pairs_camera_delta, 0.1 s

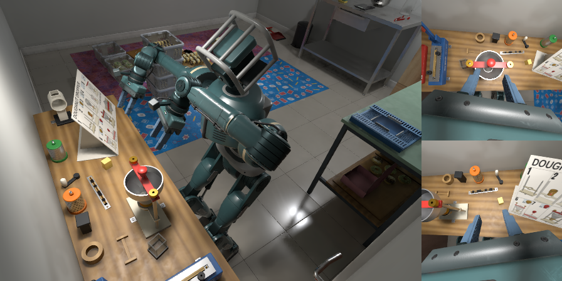R -360 -134 1109, -46 85 27, -71 -53 47, 47. L -175 -2 867, -53 73 43, -39 -66 65, 50. Base. Camera 1790, 8 -73 -68

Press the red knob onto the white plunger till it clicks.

R: position x=+0 y=+0 z=+0 | L: position x=+3 y=-5 z=-3 rotation rx=+0.0 ry=+0.1 rz=-0.3
